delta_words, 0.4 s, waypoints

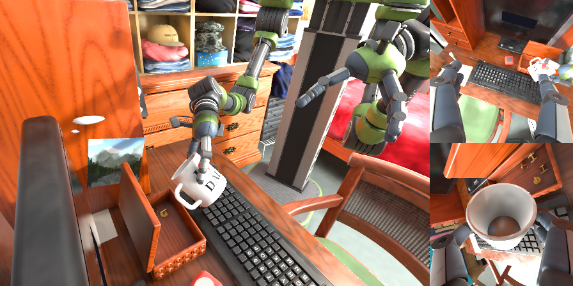R -18 359 396, -11 76 -64, -24 61 76, 77, tips 0 -46 145, 12 48 147, -12 49 147. L 233 158 349, -52 62 -59, -75 0 67, 126, tips 0 75 145, 12 -74 147, -12 -74 147. Camera 510, 4 56 83, 100 -7 0

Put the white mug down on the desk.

R left 43 down 12 away 156 tipnear 3 ccw 17 tipleft 22 close 15t500523497i500480499m500479499 L right 0 tipaway 0
